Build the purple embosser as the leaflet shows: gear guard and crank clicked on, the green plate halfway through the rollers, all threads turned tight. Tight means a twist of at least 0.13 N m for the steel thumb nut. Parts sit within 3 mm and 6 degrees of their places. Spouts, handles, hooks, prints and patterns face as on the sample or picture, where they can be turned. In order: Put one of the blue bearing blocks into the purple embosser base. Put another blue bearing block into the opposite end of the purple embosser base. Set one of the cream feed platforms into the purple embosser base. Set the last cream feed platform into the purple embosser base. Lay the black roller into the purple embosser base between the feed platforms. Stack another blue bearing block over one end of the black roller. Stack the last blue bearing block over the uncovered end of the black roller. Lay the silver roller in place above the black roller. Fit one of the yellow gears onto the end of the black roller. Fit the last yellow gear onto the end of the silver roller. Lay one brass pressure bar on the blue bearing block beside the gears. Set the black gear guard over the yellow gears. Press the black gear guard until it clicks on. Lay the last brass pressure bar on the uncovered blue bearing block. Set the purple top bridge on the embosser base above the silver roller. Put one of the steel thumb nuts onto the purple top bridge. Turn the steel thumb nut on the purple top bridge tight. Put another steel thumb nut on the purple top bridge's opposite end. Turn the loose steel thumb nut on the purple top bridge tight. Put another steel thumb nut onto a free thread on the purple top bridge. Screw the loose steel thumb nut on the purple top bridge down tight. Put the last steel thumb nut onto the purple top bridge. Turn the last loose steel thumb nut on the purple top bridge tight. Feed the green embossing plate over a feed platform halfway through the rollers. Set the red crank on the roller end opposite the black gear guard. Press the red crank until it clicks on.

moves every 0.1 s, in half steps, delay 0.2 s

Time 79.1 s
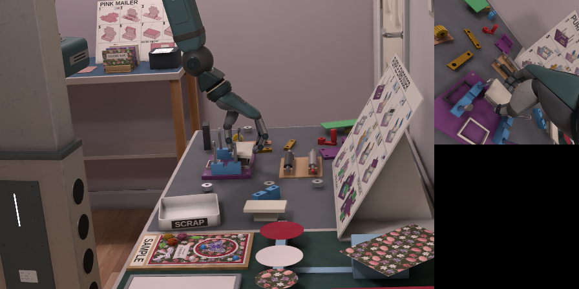C517 R503629664489599492599510488042t515517625i523574626m506574625e451491676

R501502496
R503502494
R504500493
R503500494500500500500
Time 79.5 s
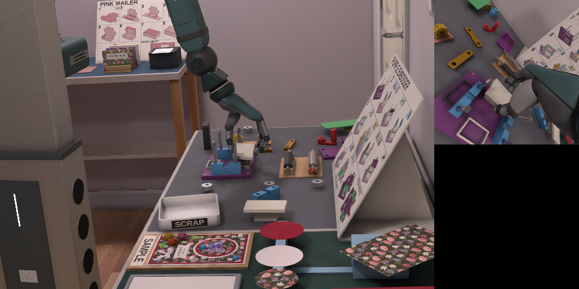C517 R503630664487599492599512488042t515517625i523574626m506574625e452492676

R503500497500500497500
R500500500498500493500
R497502500498500490500
R496504502497500489500
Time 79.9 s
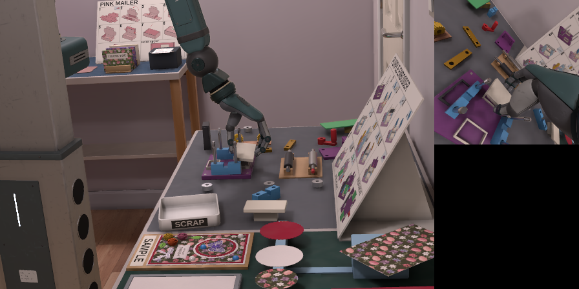C517 R504630663489599492599510488042t515517625i523574626m506574625e452492675

R493506502495500487500
R493508502495500487500
R496506502
R499506501
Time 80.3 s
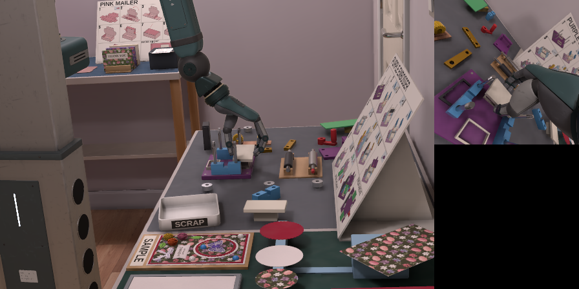C517 R503631664497599490599502487042t515517625i523574626m506574625e452493675

R500504500500500500500
R500502500
hold
hold
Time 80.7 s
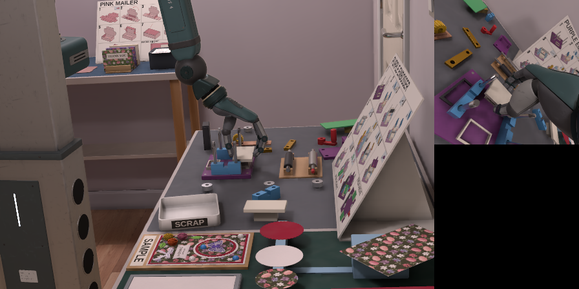C517 R503632664499599489599500488042t515516625i523574626m506574625e453494675

Rt500508499i500496499m500496499
Rt501500500i500499500m500499500
Rt500498500i500502500m500502500
Rt500496500i500504500m500504500
Rt499494500i500509500m500508500
